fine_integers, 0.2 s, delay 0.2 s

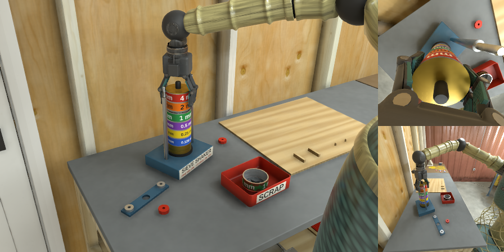R 881 -24 235, 0 0 -100, -67 -74 0, 76. Camera -89 432 718, 78 -40 -48, -46 -89 0
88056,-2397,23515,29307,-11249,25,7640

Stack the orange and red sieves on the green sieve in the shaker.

87990,-2438,22760,29305,-11262,38,7068
